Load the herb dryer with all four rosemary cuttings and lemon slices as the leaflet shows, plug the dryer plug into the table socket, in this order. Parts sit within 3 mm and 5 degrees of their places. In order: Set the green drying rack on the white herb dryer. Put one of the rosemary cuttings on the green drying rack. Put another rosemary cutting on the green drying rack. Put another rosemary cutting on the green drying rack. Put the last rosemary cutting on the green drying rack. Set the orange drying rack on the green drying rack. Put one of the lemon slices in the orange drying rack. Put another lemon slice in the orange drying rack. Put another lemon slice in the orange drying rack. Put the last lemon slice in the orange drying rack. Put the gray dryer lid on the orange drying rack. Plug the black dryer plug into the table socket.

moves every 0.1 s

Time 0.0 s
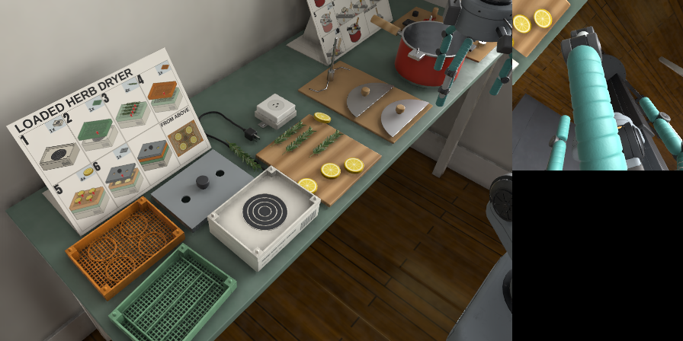C548 R603642431501600500569500572128e623588379

hold
R500498500
R500491500e500492500
R500483500e500483500
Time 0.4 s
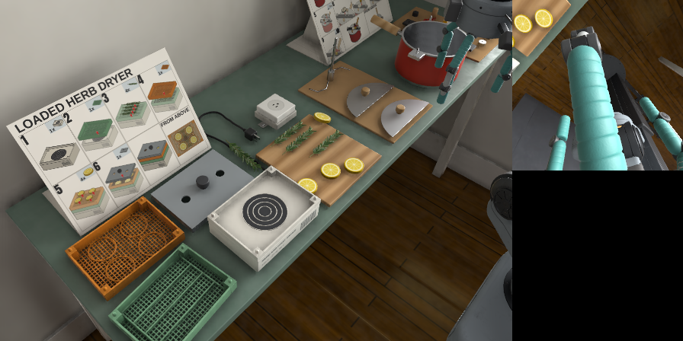C548 R603639431500600500569500572128e623587379

R500477500e500479501
R500475500e499480502
R500478500e500480501
R500480500e500480500
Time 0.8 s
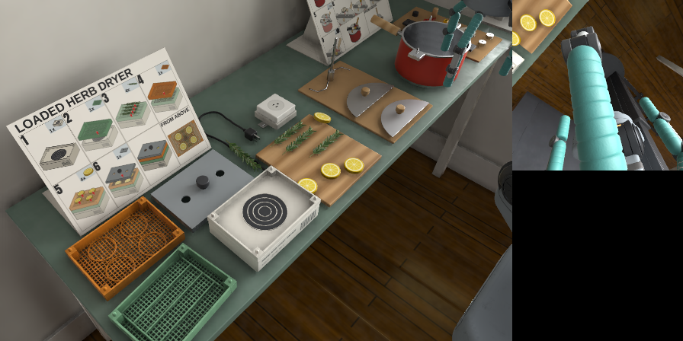C548 R603629431501600500569500572128e623578380

R500480500e500480500
R500480500e500480500
R500481500e500480500
R500483500e500480499
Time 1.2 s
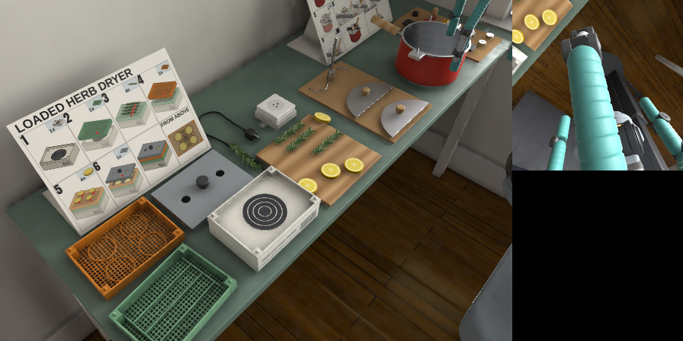C548 R603620431501600500569500572128e623569380

R500488500e501481497
hold
hold
hold
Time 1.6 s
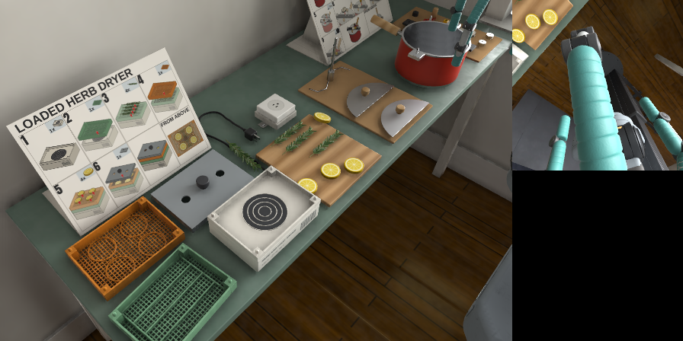C548 R603618431501600500569500572128e623564379

hold
hold
B502500500
B512500500
B528500500
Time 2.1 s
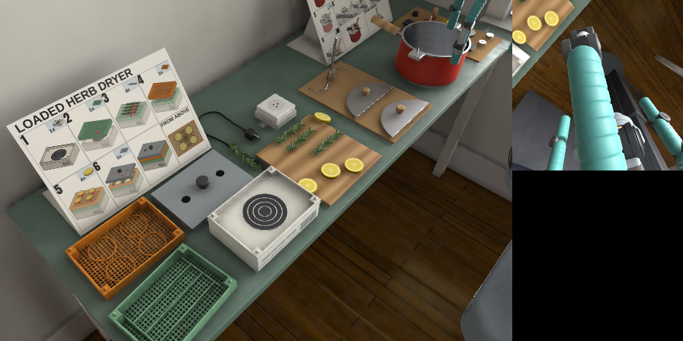C548 R602618433500600500569500572128e622564381

B541500500
B547500500
B542500500
B530500500
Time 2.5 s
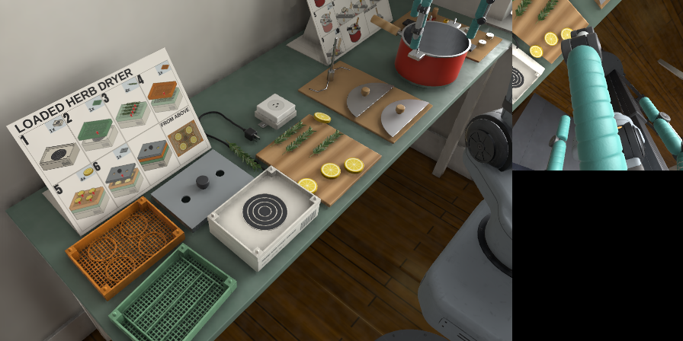C548 R586619447501600499569500572128e609564393

hold
hold
hold
hold
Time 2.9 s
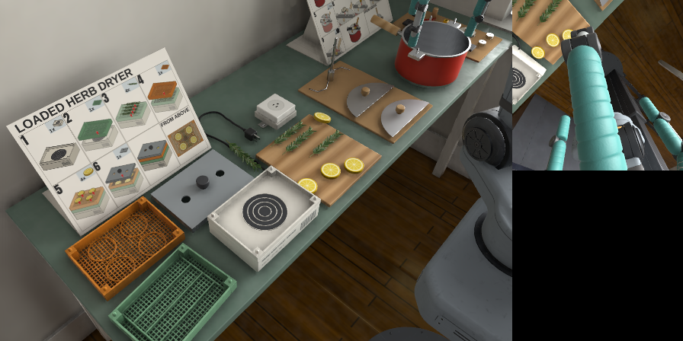C548 R587618447500600500569500572128e606564395

hold
hold
hold
hold
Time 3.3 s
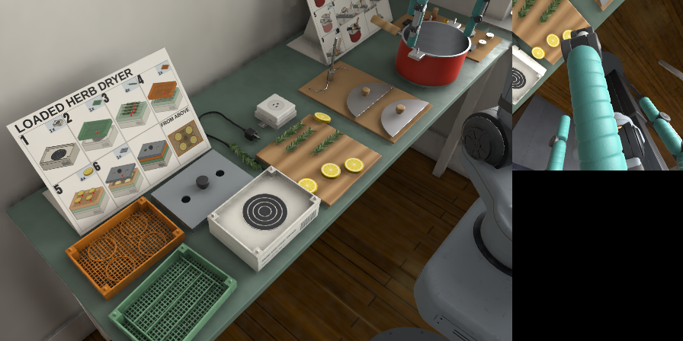C548 R586618447500600500569500572128e606564395

hold
hold
R490508490500498500460
R479517479500496500460
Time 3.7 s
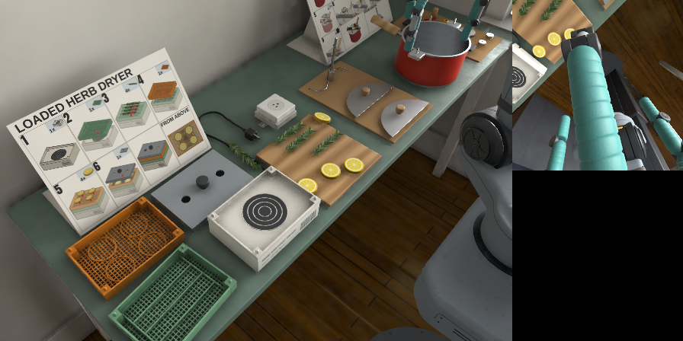C548 R584621445500600500568500573126e606564394

R470522471500496500460
R466524469500495500460
R467526468500494500460
R467526468500495500460
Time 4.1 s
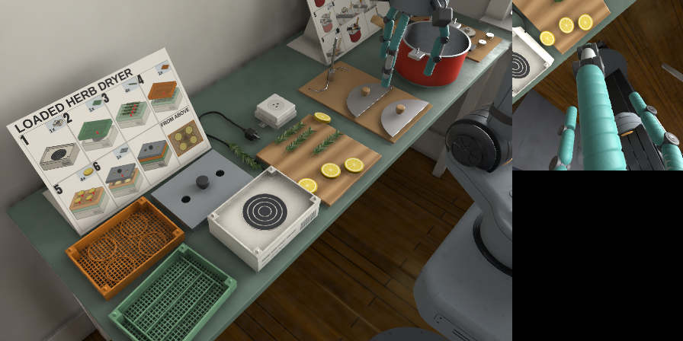C548 R569632431501600500562499578094e604564384

R467525468500495501460
R466525468499494501460
R466525468499494501460
R466525468500495501460
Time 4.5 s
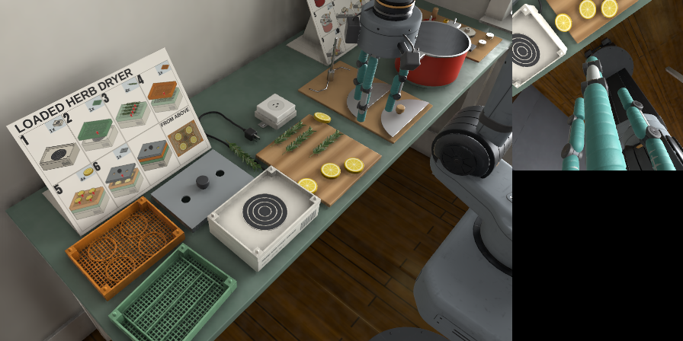C548 R554643417501600500555500583058e600564379

R467525468500495501467
R467525468500494501500
R466525468500494501500
R466525468499494501500
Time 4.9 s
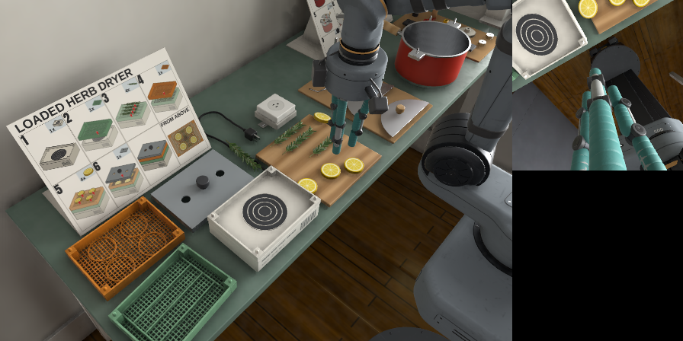C548 R539655403501600500548499588029e591564377

R466525468499495501500
R466525469500495501500
R466526469500494501500
R465525469500494501500
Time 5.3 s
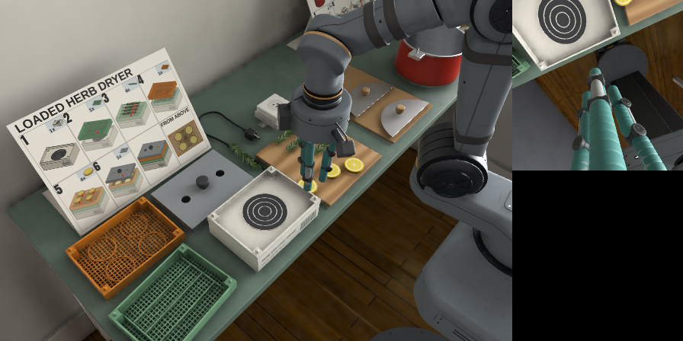C548 R525666389501600500541499591029e577564376

R466525468500495501500
R466525468500494501500
R465525468499494502500
R464525469499494502500
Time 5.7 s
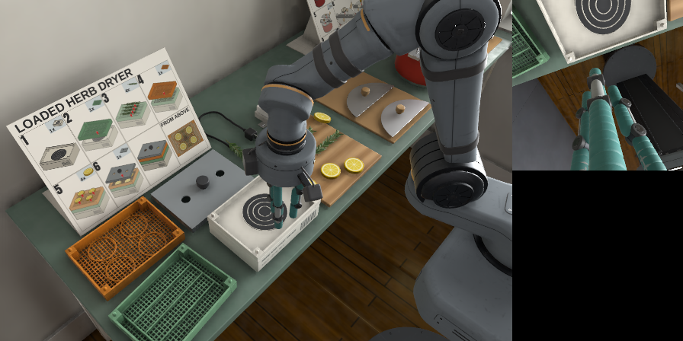C548 R510677374501600500533500594029e558567371

R465526469500495501500
R465526469500495501500
R465525469500494502500
R465525469500494502500
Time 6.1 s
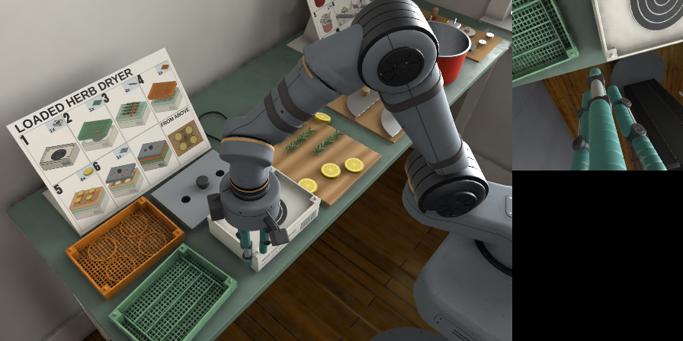C548 R495689360501600501525499597029e540573363

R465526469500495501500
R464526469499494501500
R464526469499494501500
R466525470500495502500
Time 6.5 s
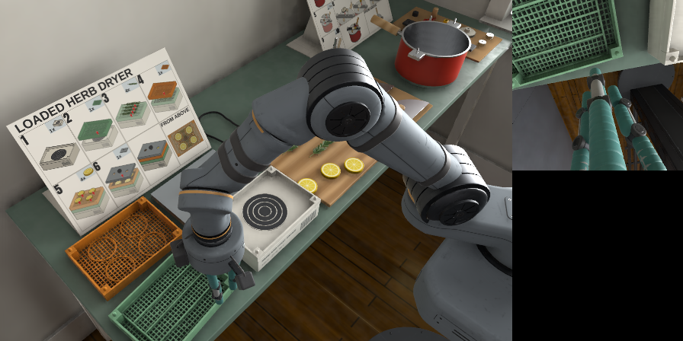C548 R480701346502600500517500598029e524585353

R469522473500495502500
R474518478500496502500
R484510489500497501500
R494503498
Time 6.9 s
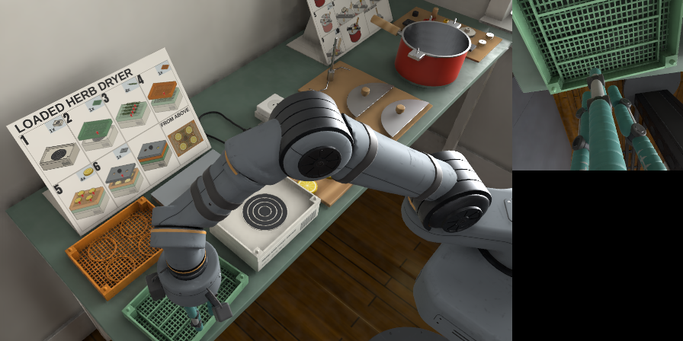C548 R472707338501600501512499599029e516595346

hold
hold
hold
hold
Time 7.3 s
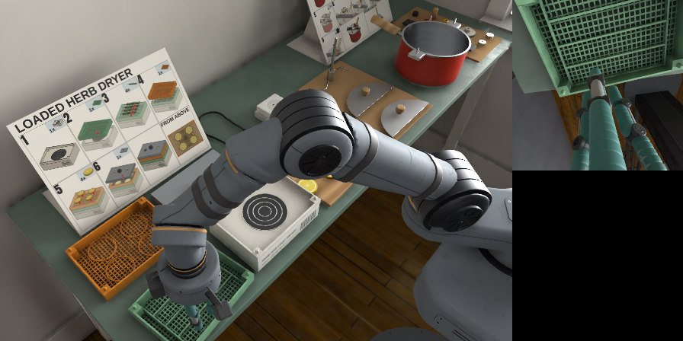C548 R472707338500600501512499599029e516594346

R500491500
R503484501
R514493506
R524506511500499500500
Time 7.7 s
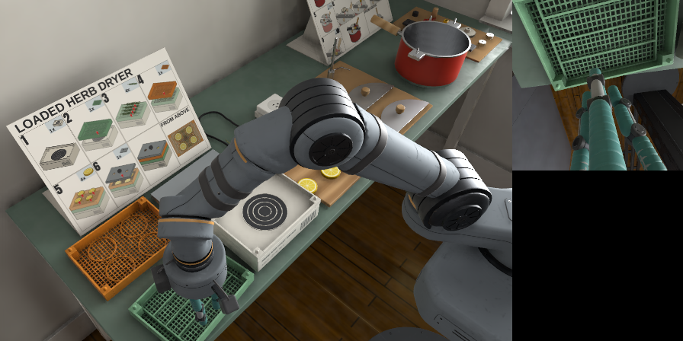C548 R476704340500600501512499599029e519591347

R523511511
R517510507
R509506503
hold
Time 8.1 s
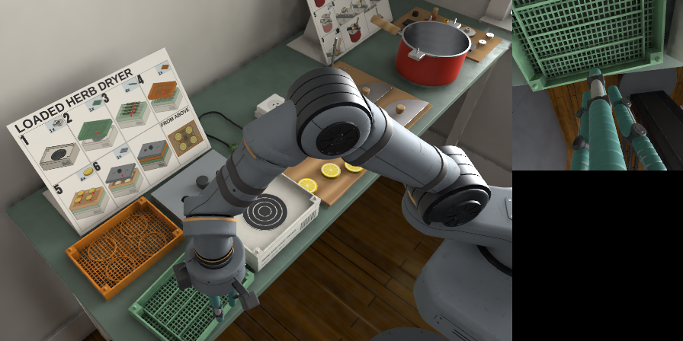C548 R482707343500600500511500599029e521589350

hold
hold
R499509500
R499517500
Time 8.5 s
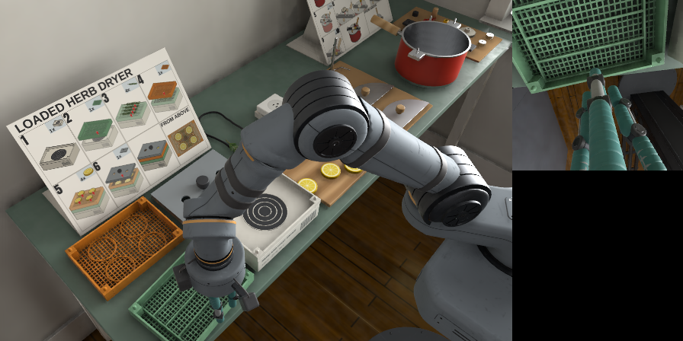C548 R482710343500600500511500599029e520590349

R499519500
R499517500
R500513500
R500509500500501501500
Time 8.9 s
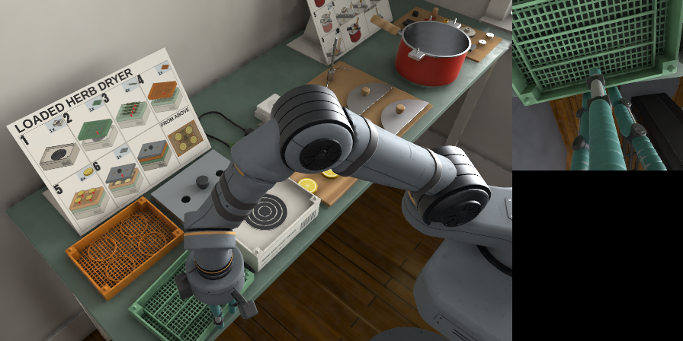C548 R481716343500600500511500599029e517595349

hold
R500501500500500500500
hold
hold
R500500500500500500470
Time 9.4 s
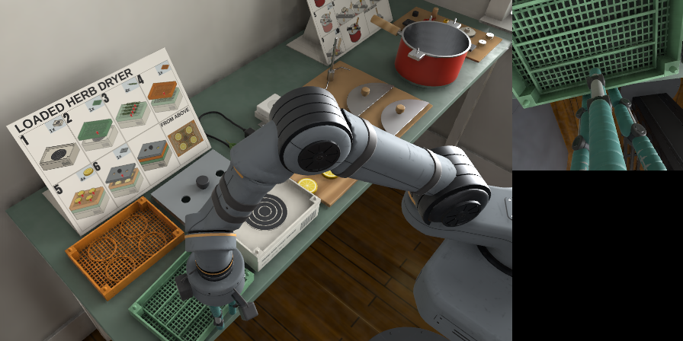C548 R481717343500600500512500599029e516595349

hold
hold
hold
hold
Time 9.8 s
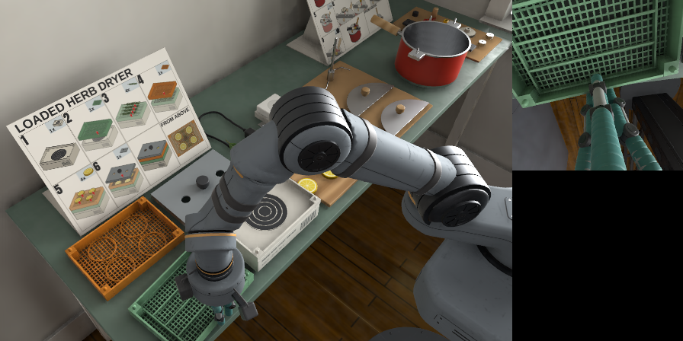C548 R481717343500600500512500599010e516595349

hold
hold
hold
hold
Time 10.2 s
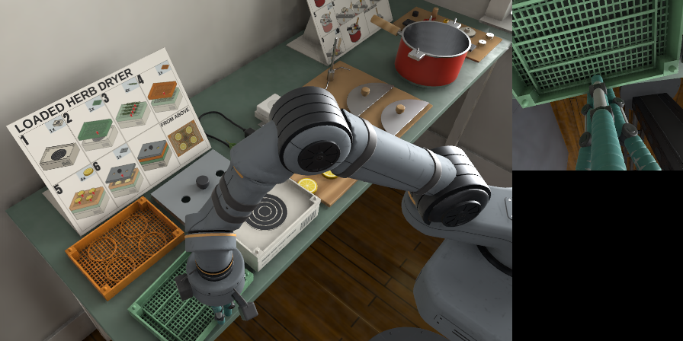C548 R481717343500600500512500599009e516595349

hold
R500488500
R500474500
R500461500500501500500
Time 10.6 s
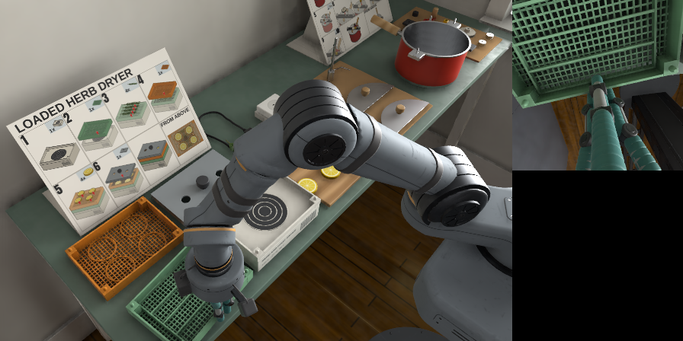C548 R481712343500600500512500599009e519592349

R502453502500502500500
R508453510500502500500
R516461520500503500500
R525477531500503499500
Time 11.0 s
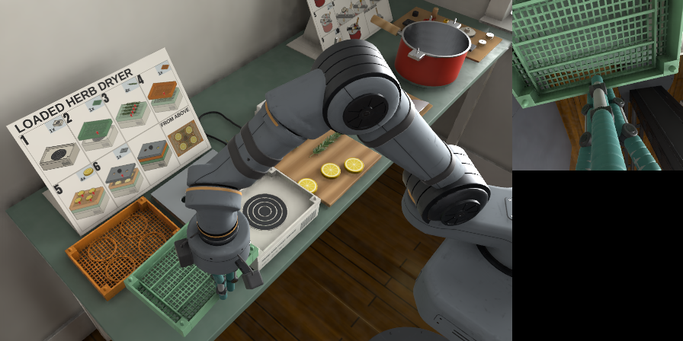C548 R485693347499600500515500599009e530580354

R531493538501503499500
R533501541
R534503542500502499500
R534503542500503499500
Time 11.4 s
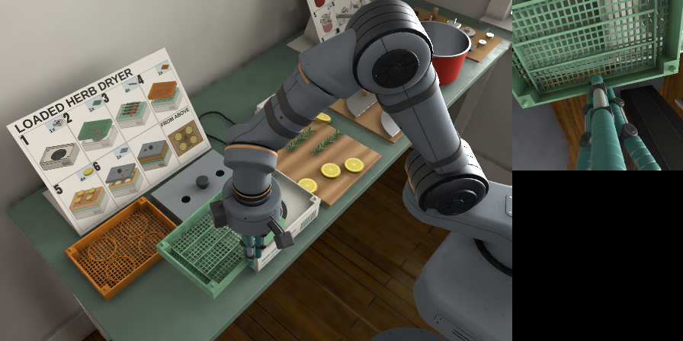C548 R499691364500600500519500598009e540574365

R534504541
R533504540501502500500
R531503539501502500500
R527502533501502499500
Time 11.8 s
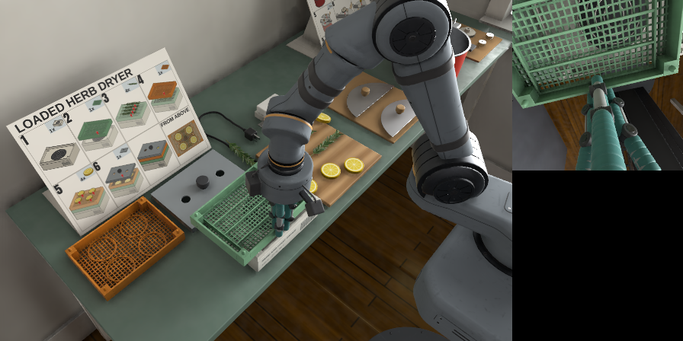C548 R513693382499600500522500598009e548571377

R520501524
R510501512
R503500504
hold
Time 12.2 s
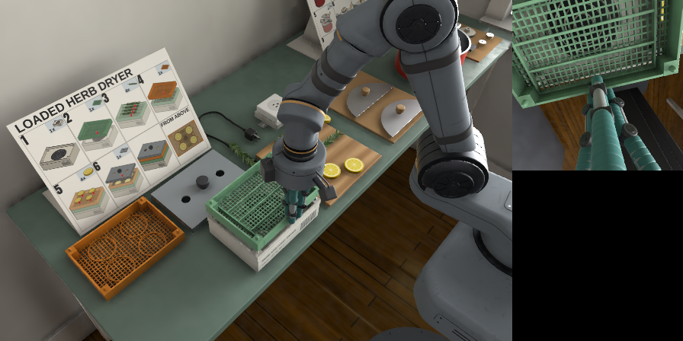C548 R519694389500600500523500597009e551571381

hold
R500505499501501501500
R500510499
R500510499
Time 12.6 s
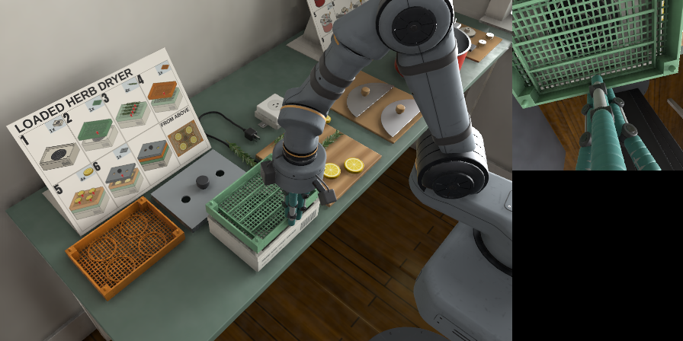C548 R519696388500600501524499597009e549571381

R500507500
R500506500
R500506500
R500504500
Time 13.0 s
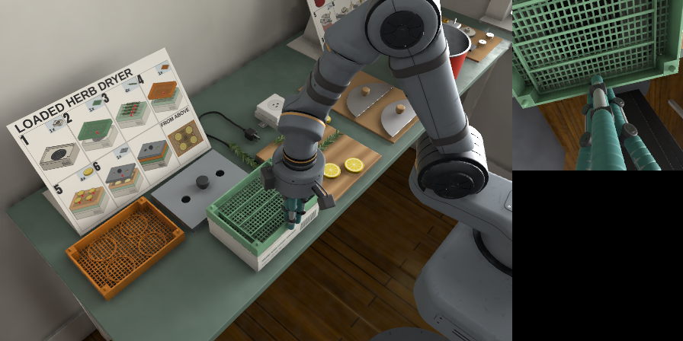C548 R519699388500600501524499597009e547573381

hold
hold
hold
R499500500500500500517
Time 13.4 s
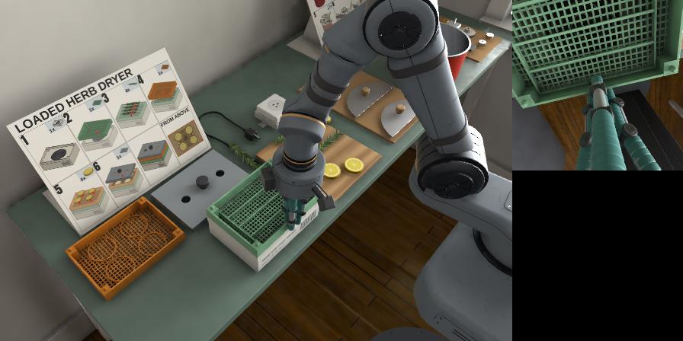C548 R519699388500600501524499597009e546573381

hold
hold
hold
hold
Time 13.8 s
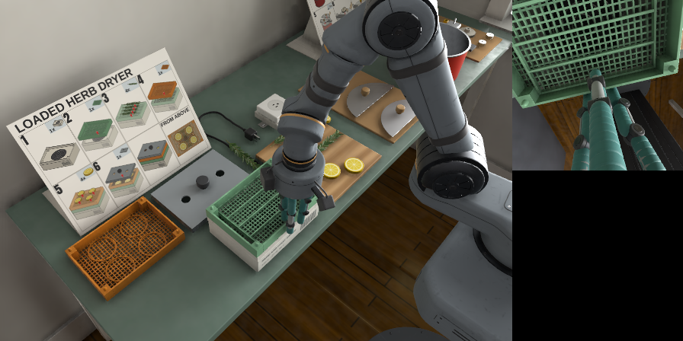C548 R519699388500600501524499597026e546573381

hold
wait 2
R500487500500500500521
R501475503
R507473516
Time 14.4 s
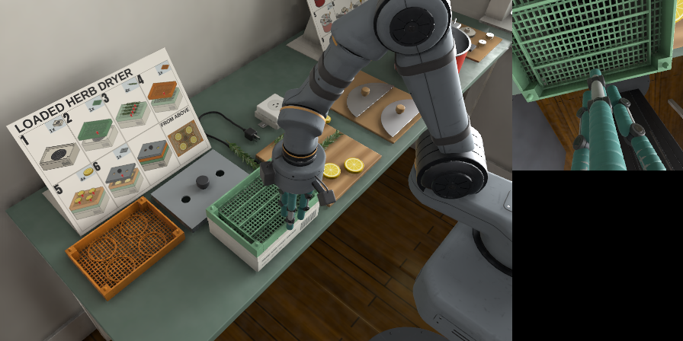C548 R519694389499600501524499597029e551570381

R513479532
R517489544
R520499551
R520505552
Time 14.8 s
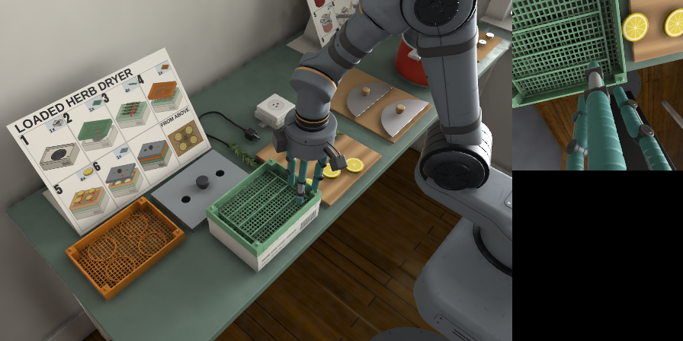C548 R526689406499600501524500597047e561569390

R520509551
R519513550
R519516550
R518517550
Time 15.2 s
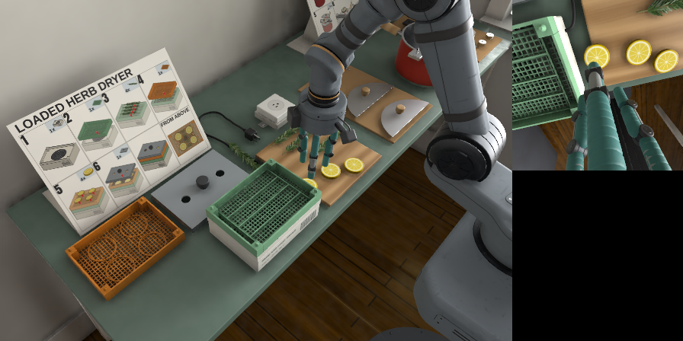C548 R534694428500600500524500597047e563573405

R518517549
R519517549501501500500
R519517549
R519517549
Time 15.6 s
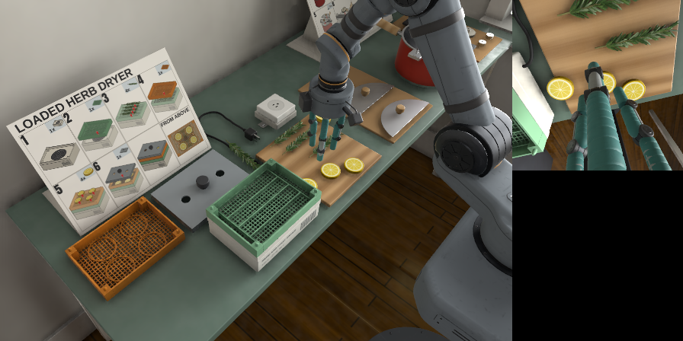C548 R542702450500600500524500597047e566581422

R518516547501500500500
R515513540
R510510530
R505505516
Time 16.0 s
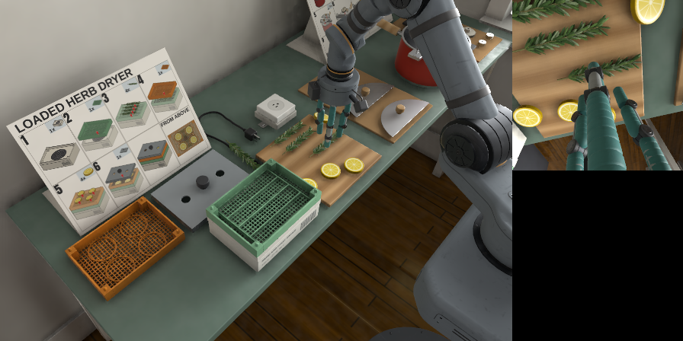C548 R549708467500600499524501597047e570589434

hold
hold
hold
hold
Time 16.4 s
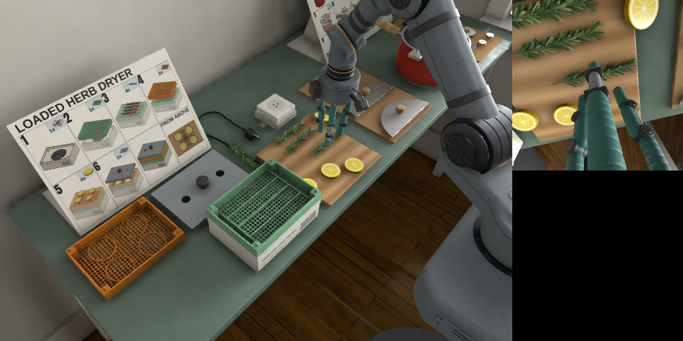C548 R550708468500600500524500597047e570590434

hold
R501507500
R501514499499500500500
R501515500
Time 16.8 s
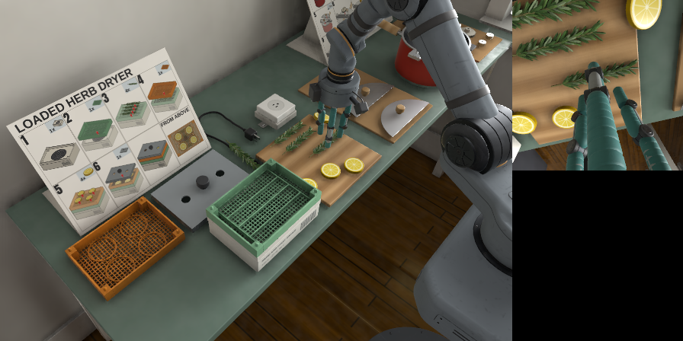C548 R550711468500600500524500597047e569591436

R500512501
R501510500
R500507500
R500504500
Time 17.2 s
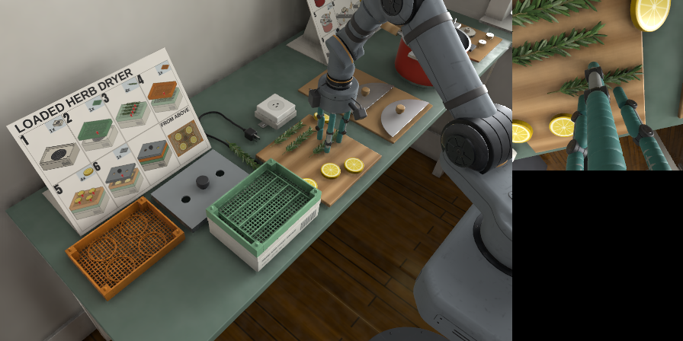C548 R550716468500600499524501597047e568594438

hold
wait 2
R500500500500500500484
hold
hold
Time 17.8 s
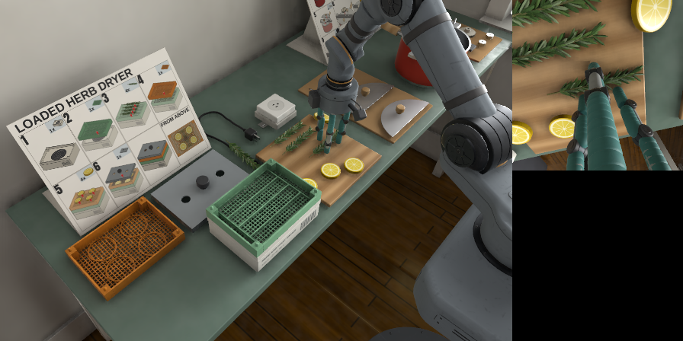C548 R550716468500600499524501597043e568595438

hold
hold
hold
hold
hold
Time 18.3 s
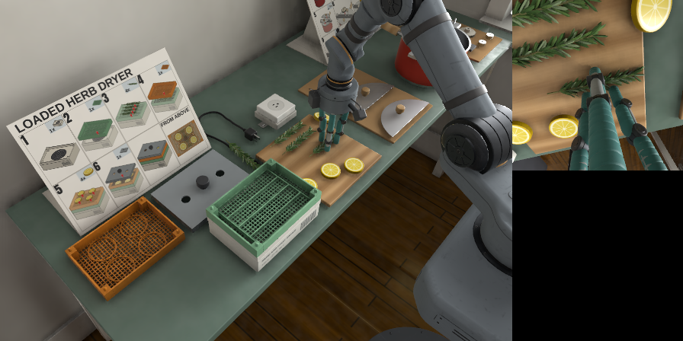C548 R550716468500600499524501597032e568595438

R500488498
R498476495
R492469483
R486468470
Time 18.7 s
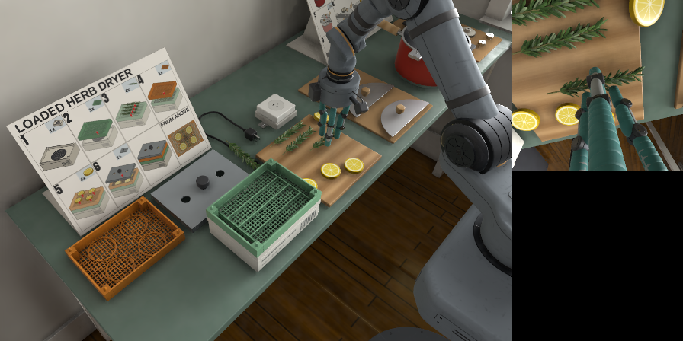C548 R549707465500600500524500597032e569588432

R482468463
R481469460
R480474458
R479480455
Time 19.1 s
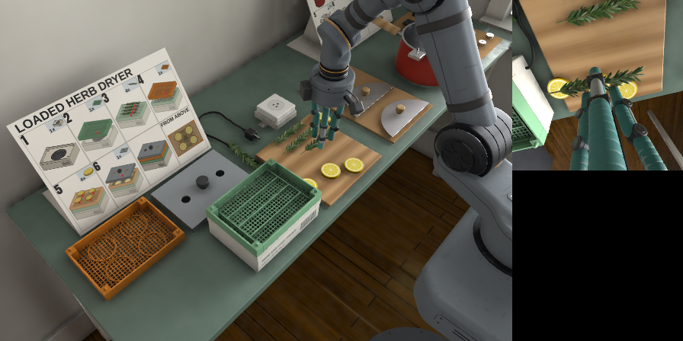C548 R540694448500600500524500597032e567577417

R478487453
R477494452
R477498452
R477500452500499500500
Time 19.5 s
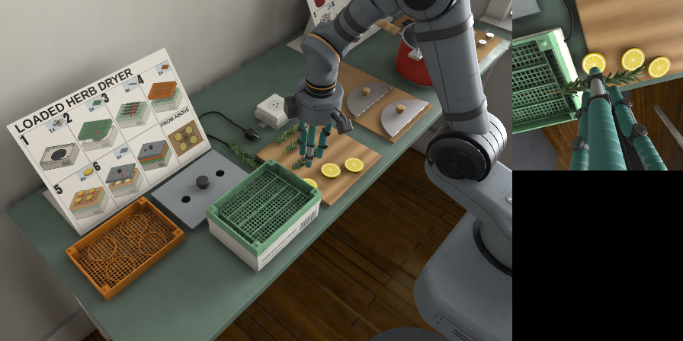C548 R530690427500600500524500597032e562572403

R477500452
R477500452
R477500452
R478500454
